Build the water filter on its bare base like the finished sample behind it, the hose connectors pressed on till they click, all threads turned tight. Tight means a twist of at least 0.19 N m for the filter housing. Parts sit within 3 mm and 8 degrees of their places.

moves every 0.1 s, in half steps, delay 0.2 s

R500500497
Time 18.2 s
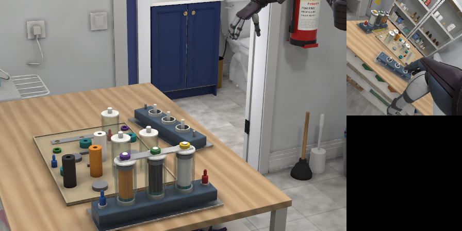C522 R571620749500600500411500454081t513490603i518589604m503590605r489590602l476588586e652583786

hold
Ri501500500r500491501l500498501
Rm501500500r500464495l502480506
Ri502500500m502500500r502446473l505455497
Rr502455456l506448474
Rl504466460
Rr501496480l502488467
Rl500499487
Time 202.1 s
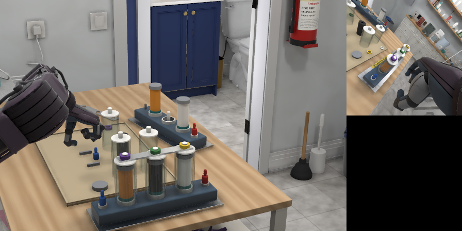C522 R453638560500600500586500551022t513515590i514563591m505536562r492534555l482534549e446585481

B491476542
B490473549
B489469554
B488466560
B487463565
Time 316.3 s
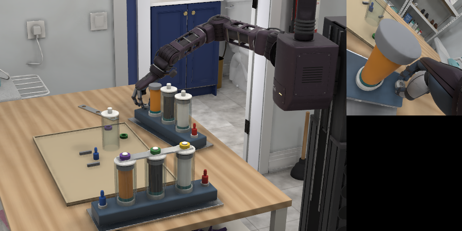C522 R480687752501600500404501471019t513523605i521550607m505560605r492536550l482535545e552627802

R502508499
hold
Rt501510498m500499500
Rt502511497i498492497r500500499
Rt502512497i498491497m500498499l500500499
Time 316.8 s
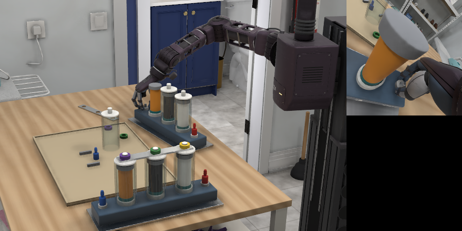C522 R480689752500600500404500471019t513523605i521550607m505560605r492536550l482535545e552628802

Rt502510498i498493498
Rt500503500i499498500m500501500
Rt500499500i500501500m500502501r500500501l500500501
R502500499t500496500i500503500m500505501
R502496499t501495499i500506499m500506500
R500478497t501484499i500521498m500516500r500500502l500500501
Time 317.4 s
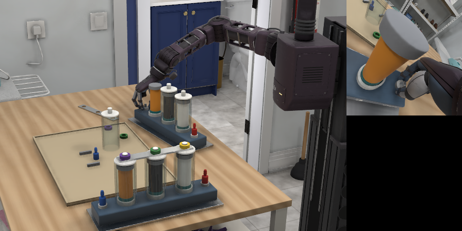C522 R480689752500600500404500471020t512522605i521551607m505559604r492536549l482535544e552628802

R500456497t500475499i499534497m500526500r500500502l500500502
R502426496t500476499i499530498m500523500l501499504
R501406492t500485500i499517500m500513500r500500502
R494396479501498502500m500502500e494462492
R487398462501496502500r500500502l500500501e484454482
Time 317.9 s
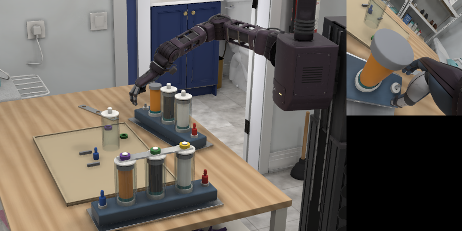C522 R480682752501600500404501471071t513499604i520582605m505584605r492536552l482534547e552625803

R480408443500494500500e468458467
R474424427500492500500l500499501e455466453
R468454409500490500500r500499501e446472441
R464480397500488500500
R462498391500488500500
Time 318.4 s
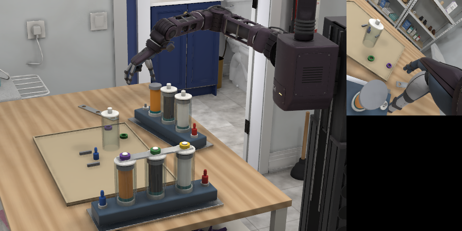C522 R477659742500600500406500467081t513493604i520586605m505587605r492535554l482533549e547616797

R461504390500488500500r500499501
R460506393498488501500
R460504393500488503500
R462504391500488503500e458498404
R463504393501488502500
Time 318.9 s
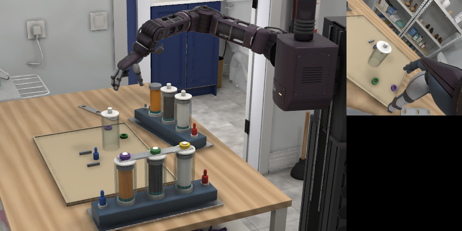C522 R467657718501600500409501458081t513493604i520586605m505587605r492534555l482533550e533614778

R464510397500488500500
R468516407498490501500
R475522426498492501500
R483524450
R493516473
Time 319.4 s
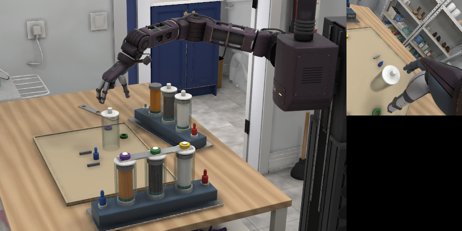C522 R457660693501600500414501449081t513493604i520586605m505587605r492534555l482533550e524616753

hold
hold
hold
hold
hold
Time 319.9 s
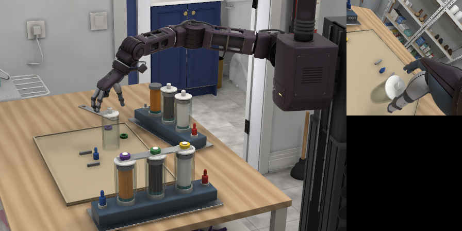C522 R455663686500600500415500448081t513493604i520586605m505587605r492534555l482533550e522619745

R503498498
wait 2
R503514498t500506500i500495500m500496500
R503528498
R503534498i500495500m500496500
R502530499501498502500t500504500i500496500m500495500
R502522499t500505500i500495500
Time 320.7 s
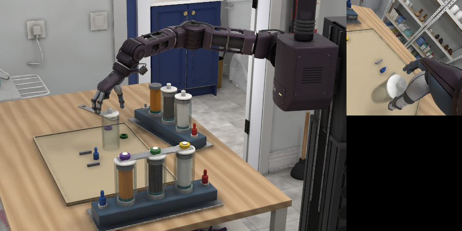C522 R455666686500600500415500448073t513498605i520582606m505584605r492534555l482533550e522620746

R502516499t500506500i500495500m500495500
Ri500496500m500495500
Rt500505500i500495500m500495500
Rt500505500i500495500m500495500
Rt500505500i500495500m500495500
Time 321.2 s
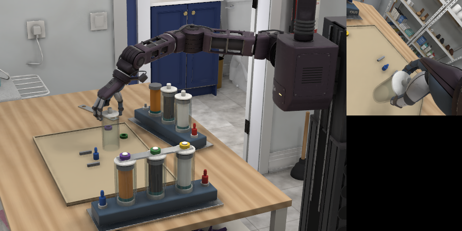C522 R455671686500600500415500447059t513504604i520575605m505577605r492534555l482533550e522623746

Rt500499500i501500500m500495500
Rt500503500i500499500m500499500
Rt500513499i500494500m500495499r500500498l500501499
Rt501523497i499490499m500492498l501500498
Rt501525497i499489499m500489498r500500497
Rt501525496i499487499m500488498l501500498
Rm500487498r500500498l500500498
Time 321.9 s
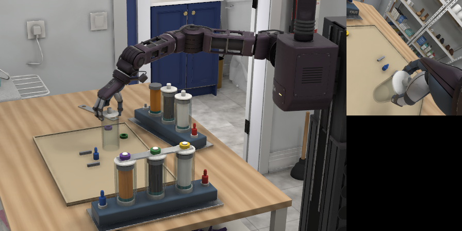C522 R455671686500600500415500447051t513508604i520571605m505572605r492534554l482533549e522623746

R506488505r500500498l500500498
R514470515500498500500t502524496r500500498l500500498
R527450533500494500500e510464550
R539434553500490500500r500500498l500501498
R550426570500486500500
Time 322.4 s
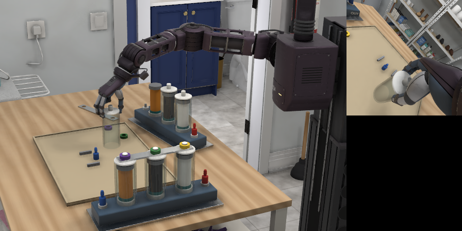C522 R456668688500600500416500446051t513508605i520571605m505572605r492534551l482533546e522622748

R554424577500486500500
R557422580500484500500r500501498l500501499
R557424577502484499500
R557422577500484497500
R557422580500484497500
